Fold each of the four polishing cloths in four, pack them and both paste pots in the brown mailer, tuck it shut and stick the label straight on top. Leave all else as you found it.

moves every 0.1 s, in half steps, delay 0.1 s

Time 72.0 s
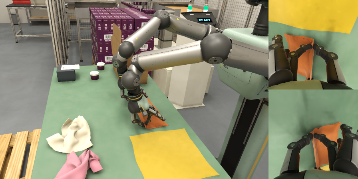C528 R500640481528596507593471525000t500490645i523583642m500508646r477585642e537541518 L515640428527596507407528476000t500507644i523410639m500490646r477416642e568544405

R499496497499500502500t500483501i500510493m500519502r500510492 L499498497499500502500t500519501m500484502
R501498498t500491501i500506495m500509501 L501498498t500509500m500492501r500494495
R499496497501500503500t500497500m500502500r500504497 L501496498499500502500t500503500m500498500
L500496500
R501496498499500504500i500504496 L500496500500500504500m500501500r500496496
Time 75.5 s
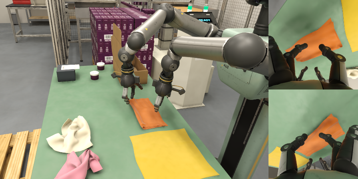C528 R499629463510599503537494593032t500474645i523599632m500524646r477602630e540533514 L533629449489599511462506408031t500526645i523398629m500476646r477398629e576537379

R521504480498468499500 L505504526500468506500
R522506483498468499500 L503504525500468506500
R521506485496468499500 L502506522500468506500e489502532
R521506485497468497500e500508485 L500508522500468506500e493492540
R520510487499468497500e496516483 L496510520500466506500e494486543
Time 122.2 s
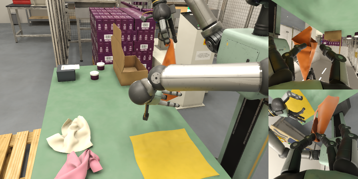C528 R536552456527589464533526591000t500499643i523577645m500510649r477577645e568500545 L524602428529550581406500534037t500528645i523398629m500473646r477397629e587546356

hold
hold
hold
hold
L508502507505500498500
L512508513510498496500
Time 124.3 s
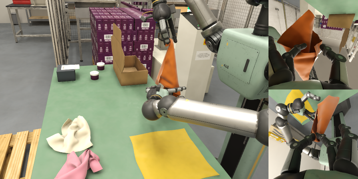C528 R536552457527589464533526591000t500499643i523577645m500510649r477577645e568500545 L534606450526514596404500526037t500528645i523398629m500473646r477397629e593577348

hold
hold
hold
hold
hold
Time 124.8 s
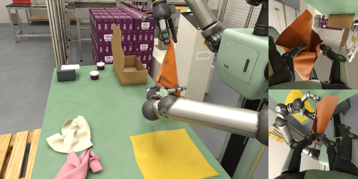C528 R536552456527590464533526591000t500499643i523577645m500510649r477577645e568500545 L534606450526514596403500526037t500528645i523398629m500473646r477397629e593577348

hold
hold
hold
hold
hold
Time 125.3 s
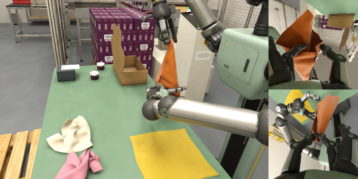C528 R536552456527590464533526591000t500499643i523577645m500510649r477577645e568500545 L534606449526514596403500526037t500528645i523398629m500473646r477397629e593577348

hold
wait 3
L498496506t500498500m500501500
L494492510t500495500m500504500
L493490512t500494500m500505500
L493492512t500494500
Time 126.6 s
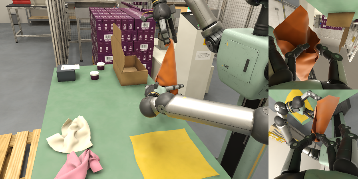C528 R536552456527590464533526591000t500499643i523577645m500510649r477577645e568500545 L532604452526514596403500526016t500517645i523398629m500482646r477397629e591577350

Lt500494500
Lt500494500m500505500
Lt500494500m500505500
Lt500494500m500505500
Lt500494500m500505500
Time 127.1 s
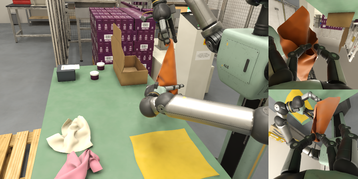C528 R536552456527590464533526591000t500499643i523577645m500510649r477577645e568500545 L532604452526514596403500526001t500509645i523398629m500489647r477397629e591577350

Lt500494500m500505500
Lt500494500m500506500
Lt500494499m500507499
Lt500490496i500501501m500512495r500501501
Lt500479488i500504504m500529484r500504504
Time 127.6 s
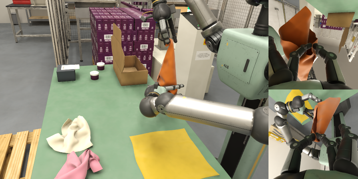C528 R536552456527590464533526591000t500499643i523577645m500510649r477577645e568500545 L532604452526514596403500526000t500507647i523398629m500490649r477397629e591577350

Lt500470481i500506505m500541472r500506505
Lt500468479i500506505m500544468r500506505
Li500506505m500543469r500506505
Li500506505r500506505
Li500507505r500507505
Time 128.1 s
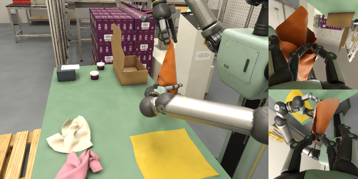C528 R536552456527590464533526591000t500499643i523577645m500510649r477577645e568500545 L532604452526514596403500526000t500506647i523404635m500490648r477404635e591577350

Lr500507505
hold
Li500504502r500504503
Li500505503
L501498498i500505503r500501500
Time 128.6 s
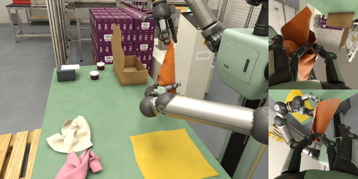C528 R536552456527590464533526591000t500499643i523577645m500510649r477577645e568500545 L532604452526514596403500526000t500506647i523413641m500490648r477412641e591577350

L496498494498498499500i500505503r500499499
L490496487497498501500
L485494479497498501500i500502501
L483490474496496500500
L482488469493494501500
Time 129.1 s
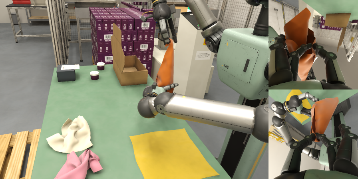C528 R536552456527590464533526591000t500499643i523577645m500510649r477577645e568500545 L529604448524516596403500525000t500506647i523418644m500490648r477416643e591575350

L486484466493492501500i500501500
L492482467493492501500
L494478467490492503500i500501500
L497476469490490503500i500502501
L501476470491492501500i500503501
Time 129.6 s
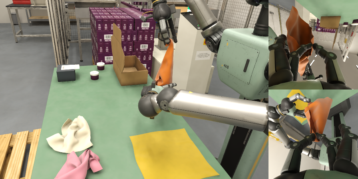C528 R536552456527590464533526591000t500499643i523577645m500510649r477577645e568500545 L525599439517523596401500517000t500506647i523420644m500490648r477416643e594570346

L503480475493494501500
L502484484495496502500
hold
hold
hold
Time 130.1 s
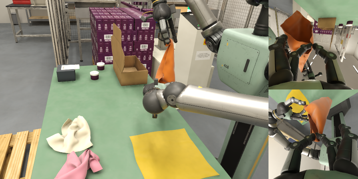C528 R536552456527590464533526591000t500499643i523577645m500510649r477577645e568500545 L525596434512528595401500513000t500506647i523423645m500490648r477416643e598566343

hold
hold
hold
hold
hold
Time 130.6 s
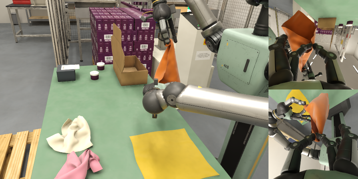C528 R536552456527590464533526591000t500499643i523577645m500510649r477577645e568500545 L525596434512528595401500513000t500506647i523423645m500490648r477416643e598566343

hold
hold
hold
hold
hold
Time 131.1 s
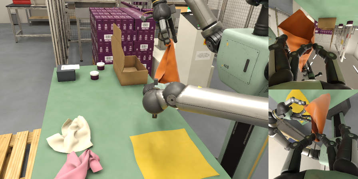C528 R536552456527590464533526591000t500499643i523577645m500510649r477577645e568500545 L525596434512528595401500513000t500506647i523423645m500490648r477416643e598566343

hold
R500498504501504498500 L503492497496498500500
R497498507501510496500 L505488493494494500500
R491502512502516494500 L504482489489492500500
R488504514502520494500 L505478487485492500500
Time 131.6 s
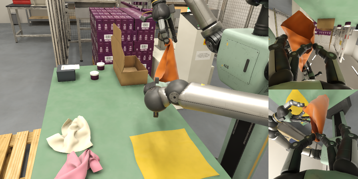C528 R535552457527589464539525589000t500499643i523577645m500511649r477577645e568500545 L525595433509531595400500510000t500506647i523423645m500490648r477416643e599564342

R486504518503522493500 L505474487482490501500
R487506521503522493500 L506476490483490500500
R486508520502522494500 L506476491485492500500
R486510520503524493500 L503474493484490502500
R486510520503522493500 L504476495482490501500e509464499
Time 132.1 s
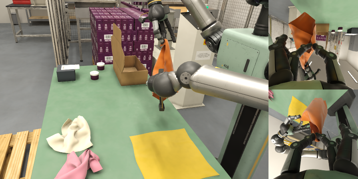C528 R531554462525588460557519579000t500499643i523577645m500510649r477577645e566503549 L526588430501545589400501501000t500506646i523423645m500490648r477416643e603556339

R486510520503522493500 L505476498483490500500e507462503
R485510522503522493500 L504476500483492500500
R484512524502524494500 L504476501484492498500
R484512524500524494500 L503476503484492498500
R484512524499522491500 L503478503484492498500
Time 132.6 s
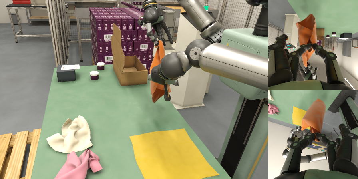C528 R526557467522588457574513565000t500499643i523577645m500510649r477577645e565507554 L526583429494558581400501492000t500506647i523423645m500490648r477416643e606547340

R483516526499522491500 L505476504484492498500
R483518526497522492500 L505478504484492498500
R483520526497522492500 L507476505482490497500
R483522527497522492500 L507476505484492498500
R482524529497522492500 L506476507484492498500
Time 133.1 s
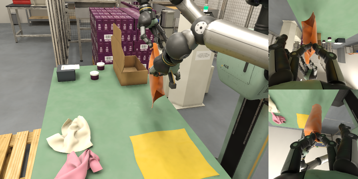C528 R521562474519585451587508548000t500500643i523577645m500510649r477577645e563514562 L527577430489570570401501483000t500506647i523423645m500491647r477416643e605538343

R480526529497522492500 L506478507484492498500
R483526527497522490500 L507478509484492498500m500542470
R483526527499520493500 L508480507484492498500
R487520523500516496500 L506482507486494499500
R491516516500512496500e502510512 L505486504490494498500
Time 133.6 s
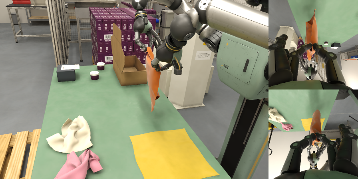C528 R515569481516582446595502530000t500500643i523577645m500511649r477577645e562522571 L528572431486580558403500476000t500506647i523423645m500491647r477416643e604528349

R497508507499506497500
hold
L503498499
hold
hold
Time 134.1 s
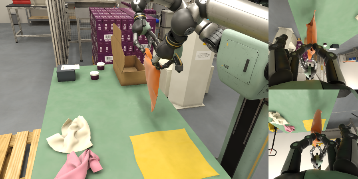C528 R514571483515582445597500526000t500500643i523577645m500511649r477577645e562524573 L528571432485582556403500474000t500506647i523423645m500491647r477416643e604526351

hold
hold
hold
hold
hold
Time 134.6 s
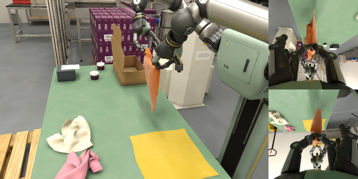C528 R514571483515582445597500526000t500500643i523577645m500511649r477577645e562524573 L528571432485582555403500474000t500506647i523423645m500491647r477416643e604526351

hold
hold
hold
hold
hold
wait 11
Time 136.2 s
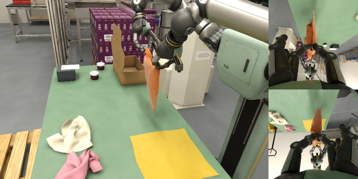C528 R514571483515582445597500526000t500500643i523577645m500511649r477577645e562524573 L528571432485582555403500474000t500506647i523423645m500491647r477416643e604526351

Lt500471481
Lt500473482
hold
Lm500543469
hold
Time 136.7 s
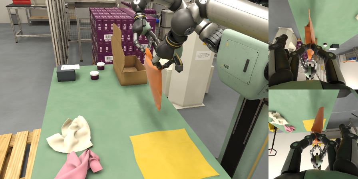C528 R514571483515582445597500526000t500500643i523577645m500511649r477577645e562524573 L528571432485582556403500474000t500501644i523423645m500490648r477416643e604526351

hold
hold
hold
hold
hold
